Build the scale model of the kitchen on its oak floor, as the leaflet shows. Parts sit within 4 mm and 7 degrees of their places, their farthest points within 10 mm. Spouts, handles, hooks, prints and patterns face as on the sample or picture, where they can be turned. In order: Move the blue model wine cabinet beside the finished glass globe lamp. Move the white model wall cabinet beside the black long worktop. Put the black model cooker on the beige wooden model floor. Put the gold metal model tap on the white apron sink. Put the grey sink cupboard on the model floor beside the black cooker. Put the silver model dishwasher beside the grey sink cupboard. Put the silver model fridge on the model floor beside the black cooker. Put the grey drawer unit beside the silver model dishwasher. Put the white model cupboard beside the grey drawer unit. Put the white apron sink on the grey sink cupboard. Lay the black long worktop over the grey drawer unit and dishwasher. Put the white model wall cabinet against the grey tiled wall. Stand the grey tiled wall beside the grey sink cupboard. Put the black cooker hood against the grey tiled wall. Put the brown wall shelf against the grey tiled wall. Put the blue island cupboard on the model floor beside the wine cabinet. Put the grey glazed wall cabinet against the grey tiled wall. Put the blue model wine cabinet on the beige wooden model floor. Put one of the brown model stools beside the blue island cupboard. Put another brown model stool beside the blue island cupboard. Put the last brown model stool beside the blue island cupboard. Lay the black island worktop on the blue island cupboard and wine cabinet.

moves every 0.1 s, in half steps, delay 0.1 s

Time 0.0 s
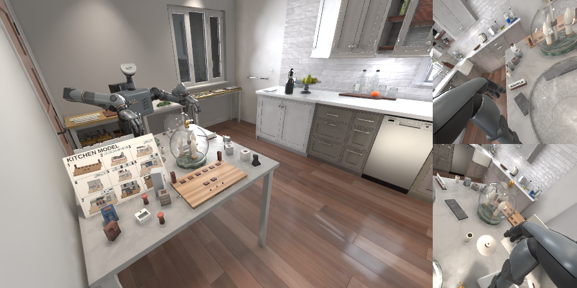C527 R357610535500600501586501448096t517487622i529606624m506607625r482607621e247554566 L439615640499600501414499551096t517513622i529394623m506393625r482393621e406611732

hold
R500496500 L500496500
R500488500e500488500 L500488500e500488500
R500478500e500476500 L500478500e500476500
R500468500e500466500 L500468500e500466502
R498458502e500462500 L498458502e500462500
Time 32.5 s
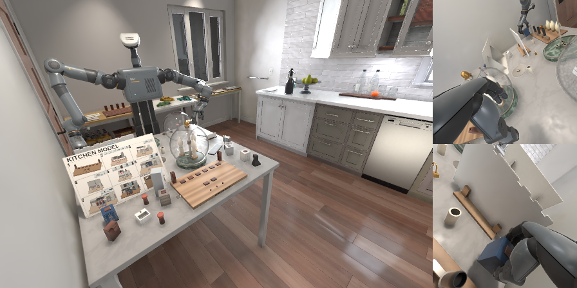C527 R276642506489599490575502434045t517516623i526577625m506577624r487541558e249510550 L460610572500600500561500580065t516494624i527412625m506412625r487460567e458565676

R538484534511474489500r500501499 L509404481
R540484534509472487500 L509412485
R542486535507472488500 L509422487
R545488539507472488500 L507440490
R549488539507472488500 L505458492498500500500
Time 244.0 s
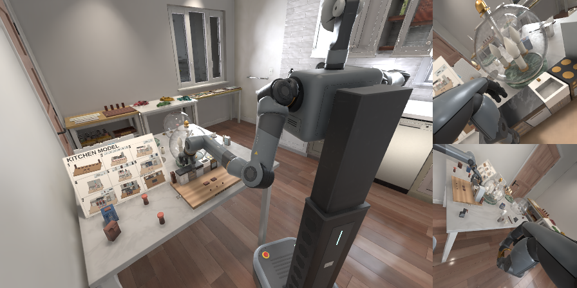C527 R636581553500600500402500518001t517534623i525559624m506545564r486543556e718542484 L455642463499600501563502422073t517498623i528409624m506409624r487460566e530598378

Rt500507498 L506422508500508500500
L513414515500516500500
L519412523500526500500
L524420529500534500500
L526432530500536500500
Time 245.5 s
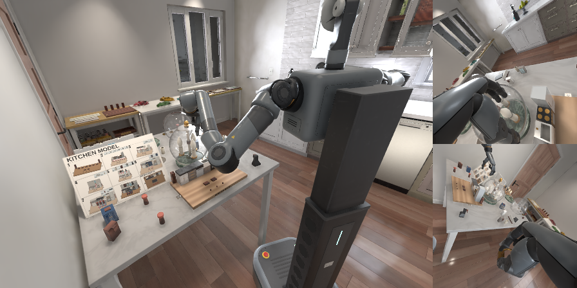C527 R636581553500600500402500518001t517534623i525559624m506545564r486543556e718542484 L471595483499600501487501401073t517498623i528409624m506409624r487460567e500582384

L526468530500536500500
L526468530500536500500
L526470528500534500500
L526472528500534500500
L526474530500536498500
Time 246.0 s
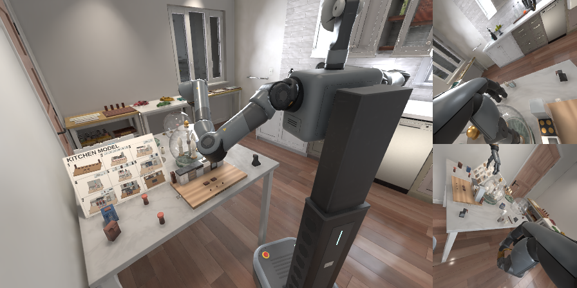C527 R636581553500600500402500518001t517534623i525559624m506545564r486543556e718542484 L478587490500600501458500409073t517498623i528409624m506409624r487460567e491577395

L526476530500536498500
L526480528500534500500
L524484527500532500500
L519494523500526500500
L513506515500518500500
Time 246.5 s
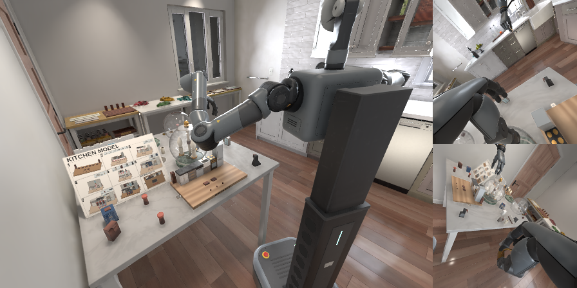C527 R636581553500600500402500518001t517534623i525559624m506545564r486543556e718542484 L486581499500600500428500431073t517498623i528409624m506409624r487460567e484571407

L508510507500510500500
L502506504
hold
hold
hold
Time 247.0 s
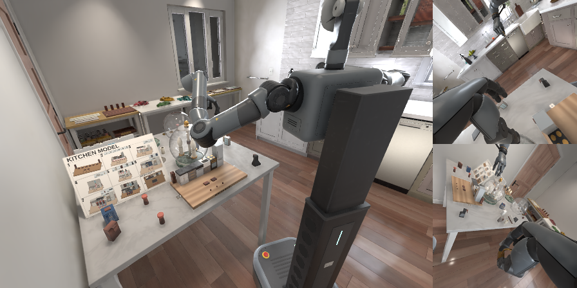C527 R636581553500600500402500518001t517534623i525559624m506545564r486543556e718542484 L487582501500600500422500437073t517498623i528409624m506409624r487460567e484571411

hold
B500500504
B499500510
B498500518
B498500523
R496498498 L498500496 B497500528
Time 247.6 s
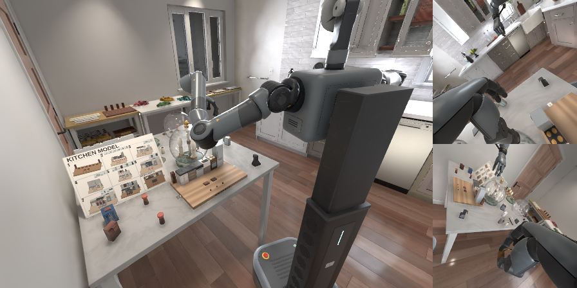C527 R633581553500600500401500515001t517534623i525559624m506545564r486543556e716542487 L486582498500600500424500435073t517498623i528409624m506409624r487460567e484571407

B497500532
B496500537
B496500542
L500500498 B495500547
B495500552
